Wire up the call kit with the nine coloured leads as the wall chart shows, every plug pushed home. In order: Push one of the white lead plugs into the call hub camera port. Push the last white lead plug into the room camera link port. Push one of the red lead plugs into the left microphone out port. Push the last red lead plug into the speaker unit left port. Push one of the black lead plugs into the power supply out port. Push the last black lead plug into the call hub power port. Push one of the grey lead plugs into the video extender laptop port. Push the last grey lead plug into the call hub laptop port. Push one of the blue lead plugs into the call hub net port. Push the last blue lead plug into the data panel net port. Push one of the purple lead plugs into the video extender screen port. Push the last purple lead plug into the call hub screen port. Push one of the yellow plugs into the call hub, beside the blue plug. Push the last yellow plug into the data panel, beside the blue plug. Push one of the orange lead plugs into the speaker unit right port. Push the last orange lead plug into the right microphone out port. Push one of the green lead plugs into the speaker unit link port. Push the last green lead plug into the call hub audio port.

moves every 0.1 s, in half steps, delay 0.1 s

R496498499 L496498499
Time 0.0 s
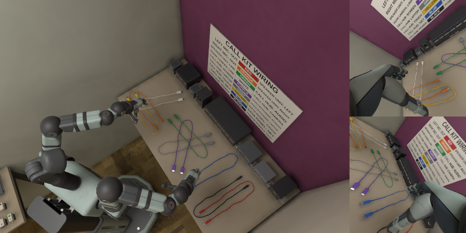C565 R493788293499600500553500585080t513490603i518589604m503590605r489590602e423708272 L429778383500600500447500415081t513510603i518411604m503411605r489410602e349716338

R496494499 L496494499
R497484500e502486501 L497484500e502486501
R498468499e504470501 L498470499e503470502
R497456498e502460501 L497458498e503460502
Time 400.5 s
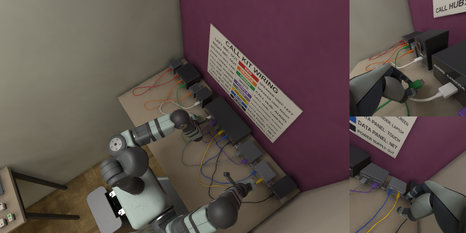C565 R560804291496598521597499524012t512522604i512557605m506537562r492534555e518693253 L506842398539587531561500421005t513473604i513449605m505462552r492465548e483740352

L526502519501498498500
L526502519
L521500516
L512498511
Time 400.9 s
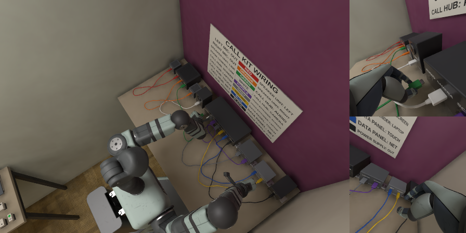C565 R560804291496598521597499524012t512522604i512557605m506537562r492534555e518693253 L511843402540586532562501421005t513473604i513449605m505462552r492465548e483743352

L504498505501500498500
hold
L498498499
hold
L498498499
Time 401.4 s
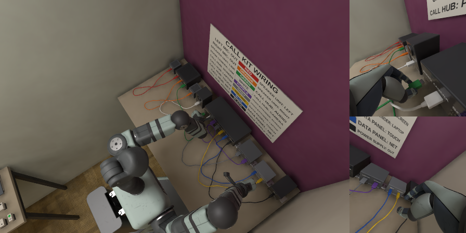C565 R560804291496598521597499524012t512522604i512557605m506537562r492534555e518693253 L512843403540586532562500421005t513473604i513449605m505462552r492465548e483744352

hold
L500498500
L503498502499498502500
L507498504498498503500
L508498506
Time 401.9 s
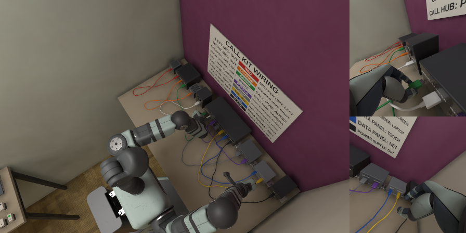C565 R560804291496598521597499524012t512522604i512557605m506537562r492534555e518693253 L513843403539586532562501422005t513473604i513449605m505462552r492465548e483744352

L510498507
L509498508
L507498507
hold
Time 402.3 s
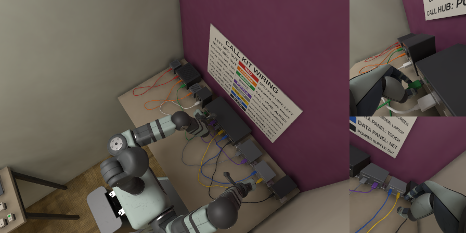C565 R560804290496598521597499524012t512522604i512557605m506537562r492534555e518693253 L515843405538587531562501422005t512473604i513449605m505462552r492465548e484745352

L503500502
L503500502
hold
hold
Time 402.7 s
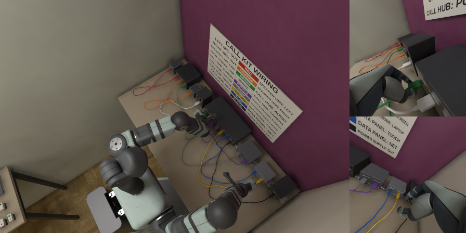C565 R560804291496598521597499524012t512522604i512557605m506537562r492534555e518693253 L516843405538587531562501422005t511473604i513449605m505462552r492465548e484746352

Lt507471486i506529485r500499499
L505498503t507469484i507531483
L509498504
L514498504
L517496507
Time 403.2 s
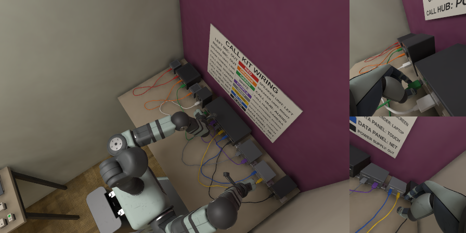C565 R559804290496598521597499524012t512522604i512557605m506537562r492534555e518693253 L516843405538587531563501422004t511472604i513448605m505462552r492464547e484746352

L519496508
L521496509
L523498508
L520500506
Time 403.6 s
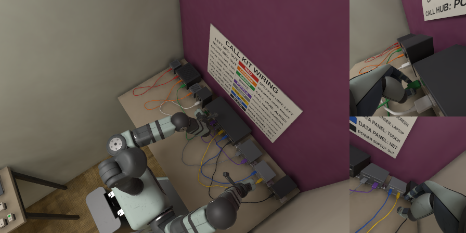C565 R559803290496598521597499524012t512522604i512557605m506537562r492534555e518693253 L517842406537587531563501422004t511471603i513448605m505462552r492464547e484747352

L520496506
Lt507471485i507534481
hold
hold
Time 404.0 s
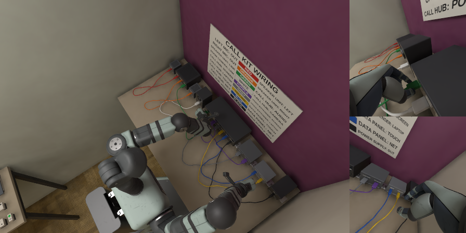C565 R559803290496598521597499524012t512522604i512557605m506537562r492534555e518693253 L518843406537587531563501422003t508470603i513447606m505462552r492464547e484748352

L511496502498502499500t508474488i506531484
L507496500t504488496i503515495
L504496498497502501500t501500500i500501500
L499494497499502502500t500501500i499500500
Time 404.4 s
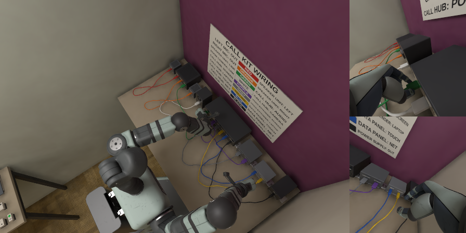C565 R559804291496598521597499524012t512522604i512557605m506537562r492534555e518693253 L518843406537588530563500422003t507470603i513446606m505462552r492464547e484748352

L499494497499502502500t500501500i500501500
L499496497498500503500t500501500i500501500
L497494498496500502500t500502500i500500499
L493490496t501506501i500497499m500500501r500501501
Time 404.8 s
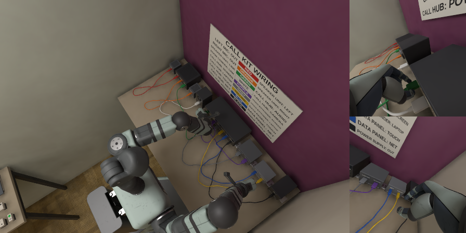C565 R560804291496598521597499524012t512522604i512557605m506537562r492534555e518693253 L519842406535589529563501422006t507471603i512443606m505462552r492464547e484746352

L488482492499500502500t503507501m500503503r500501504
L479474484t504506501i501498499m500502506r500501505
L463458473t504503501i501501500m500501507r500500505
L443444462m500499506r500501504e488426492
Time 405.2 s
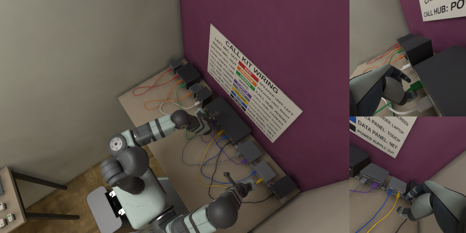C565 R560804291496598521597499524012t512522604i512557605m506537562r492534555e518693253 L516839404534590527562500422013t510478604i512440605m505464555r492465550e483741352

L429432455i500501500m500499504r500501504e479410488
L423424449m500500502
L422422451
L429428455t501501500m500500501
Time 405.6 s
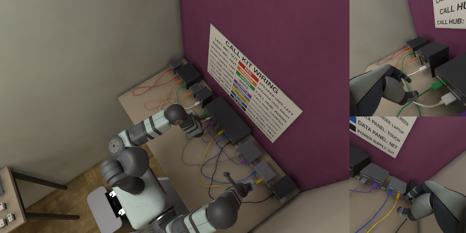C565 R560804290496598521597499524012t512522604i512557605m506537562r492534555e518693252 L502825395534590528562500422014t512479604i513442605m505464561r492466555e478722350

L446446466
L466466480
L482482491
hold
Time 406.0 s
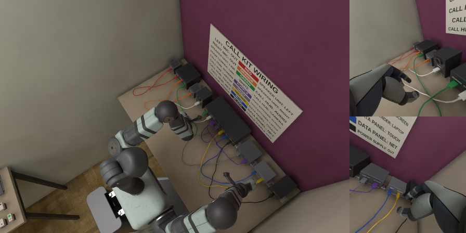C565 R560804290496598521597499524012t512522604i512557605m506537562r492534555e518693253 L491812387534590528562501422015t513480604i513442605m505464562r492466555e472709347

hold
hold
hold
hold
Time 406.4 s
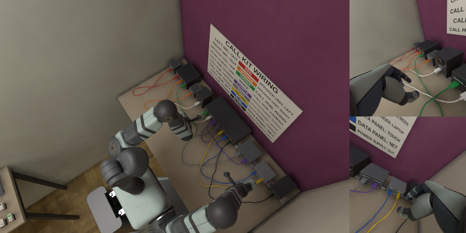C565 R560804291496598521597499524012t512522604i512557605m506537562r492534555e518693253 L490812387534590528562501422015t513480604i513442605m505464562r492466555e471708347

hold
hold
hold
hold
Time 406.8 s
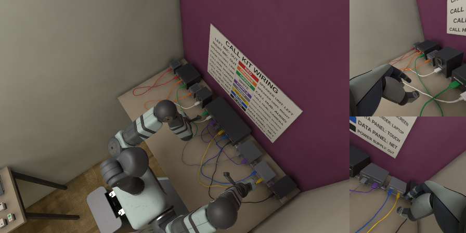C565 R560804291496598521597499524012t512522604i512557605m506537562r492534555e518693253 L490812387534590528562501422015t513480604i513442605m505464562r492466555e471708347

hold
hold
hold
hold
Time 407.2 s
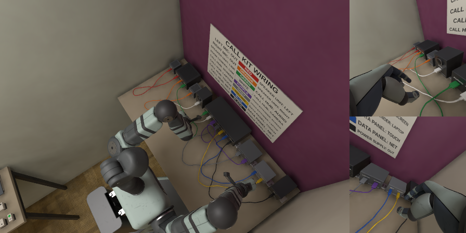C565 R560804291496598521597499524012t512522604i512557605m506537562r492534555e518693253 L490812387534590528562501422015t513480604i513442605m505464562r492466555e471708347

done
